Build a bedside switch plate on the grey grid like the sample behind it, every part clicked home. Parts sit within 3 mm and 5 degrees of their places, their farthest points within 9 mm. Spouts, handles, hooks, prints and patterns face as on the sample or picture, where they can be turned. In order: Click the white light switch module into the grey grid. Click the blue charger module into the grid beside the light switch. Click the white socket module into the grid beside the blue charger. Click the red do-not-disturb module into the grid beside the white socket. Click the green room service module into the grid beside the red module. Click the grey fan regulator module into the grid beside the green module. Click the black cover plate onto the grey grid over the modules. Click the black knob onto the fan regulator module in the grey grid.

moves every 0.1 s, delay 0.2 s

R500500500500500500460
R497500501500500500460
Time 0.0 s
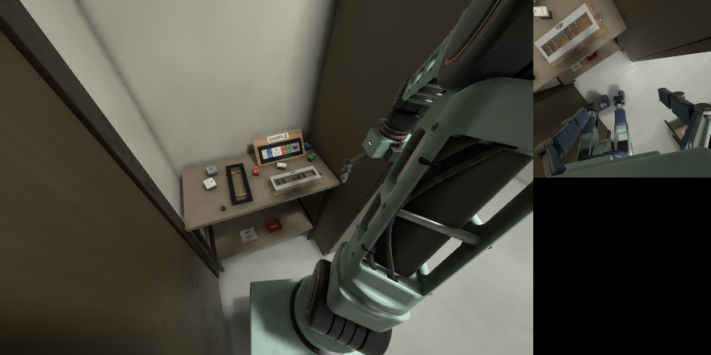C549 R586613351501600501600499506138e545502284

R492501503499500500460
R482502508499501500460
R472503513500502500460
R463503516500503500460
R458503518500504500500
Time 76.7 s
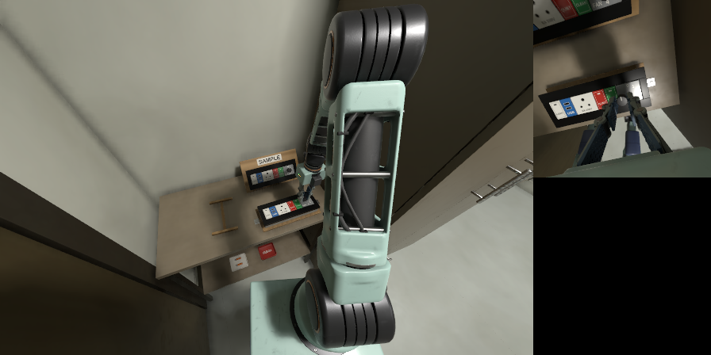C549 R547658367500600499594501533022e534517317

hold
hold
hold
R500501500501500499500
hold
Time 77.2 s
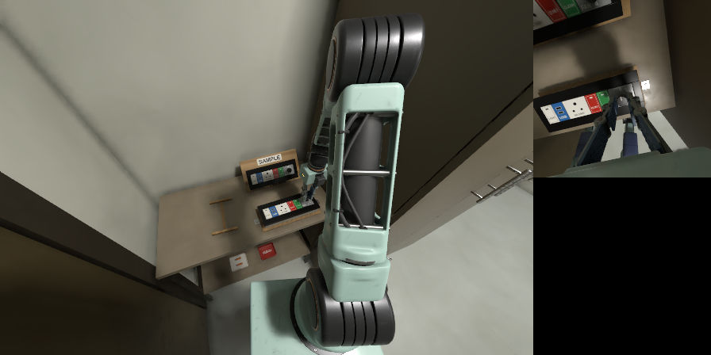C549 R549659368500600499595500533022e535518318

R499501499501500500500
R500501499
R500501500
hold
hold
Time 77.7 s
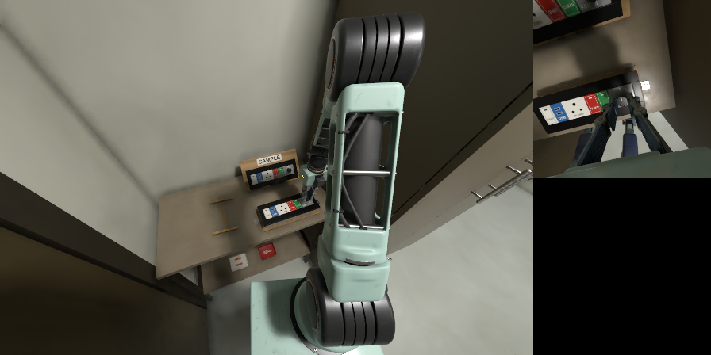C549 R548660367500600501595499533022e535518318

hold
R501501500500501500500
R501502500
R500502500500501500500
R500503500
R500504500
R500505500
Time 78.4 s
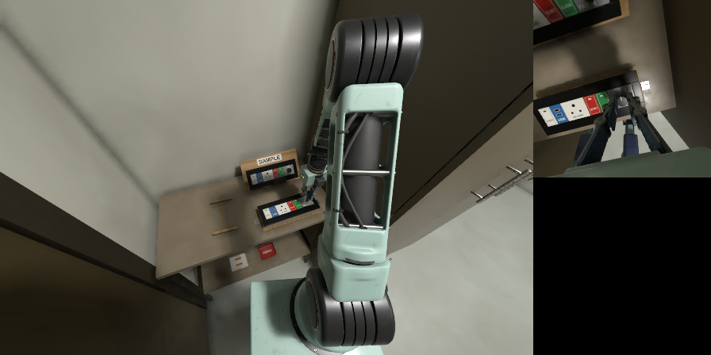C549 R549661368500600501595499531022e535518319

hold
hold
hold
R500504500
R500508500
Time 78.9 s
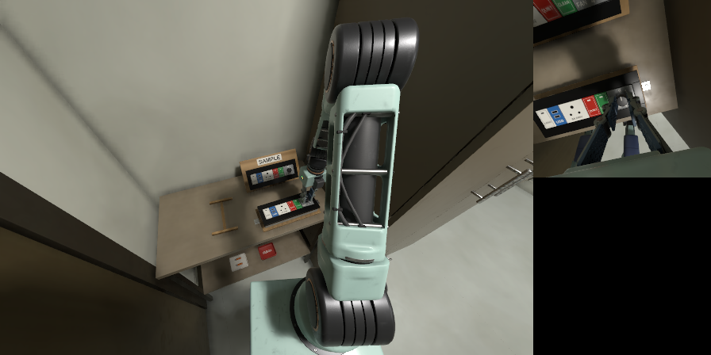C549 R549662368500600501595499531022e535519320

R500510500
R500512500
R500513500
hold
R500513500
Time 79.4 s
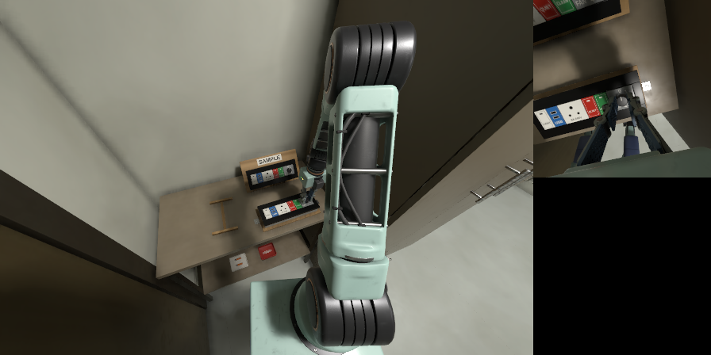C549 R549663368500600501595499531022e536520322

hold
R500512500
R500506500
R500500500
R500499500
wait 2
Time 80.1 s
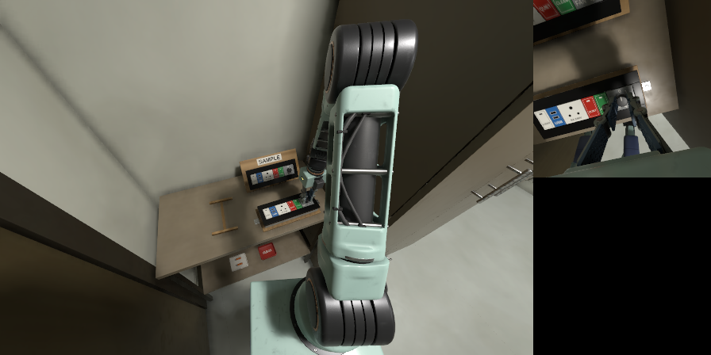C549 R549663367500600501595499531022e535520320

R500499500499500500517
R500500500
hold
hold
hold
hold
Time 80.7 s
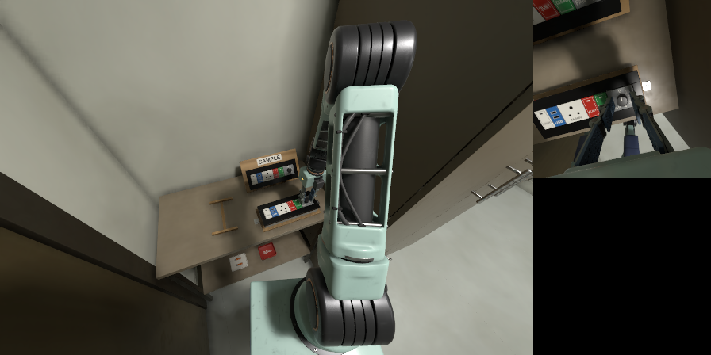C549 R549663367500600500595500531039e535520321

hold
R500495500
R500489500500500500540
R500479499500500500540
R501470497500500500540
R503462492500500500540
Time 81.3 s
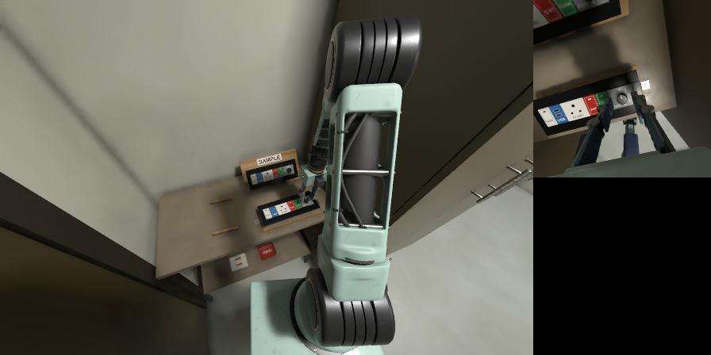C549 R549658367500600500595500531051e535517317

R505461486499500500540
R506465483499500500540
R506471483500500500540
R504481487500500500532
R503489492
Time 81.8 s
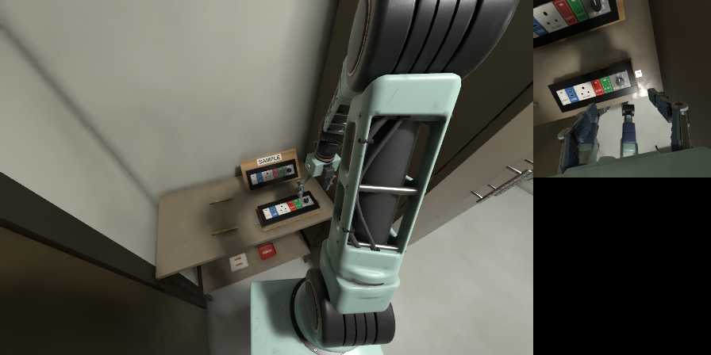C549 R551640361500600501595500531114e535508303

R502496497499500500500
hold
hold
hold
hold
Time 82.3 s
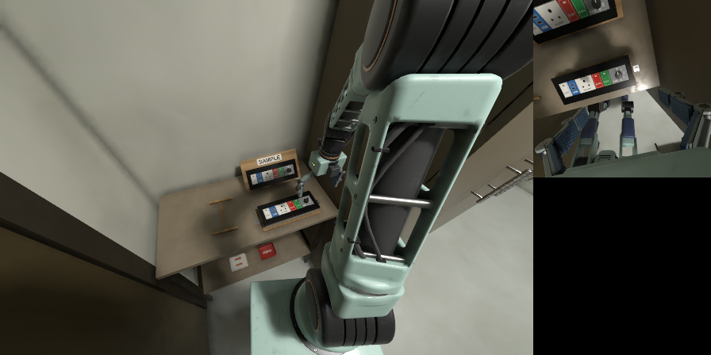C549 R552636358500600500595500531138e536505296

hold
hold
hold
hold
hold
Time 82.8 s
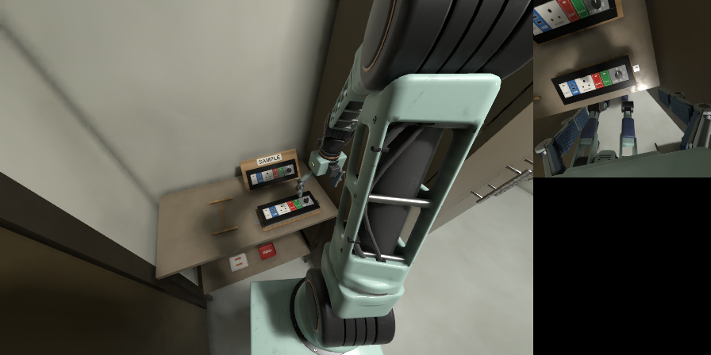C549 R552636358500600500595500531138e536505296

hold
hold
hold
hold
hold
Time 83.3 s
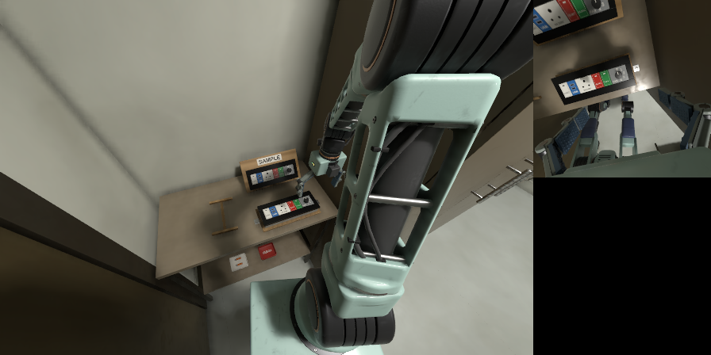C549 R552636358500600500595500531138e536505296

done
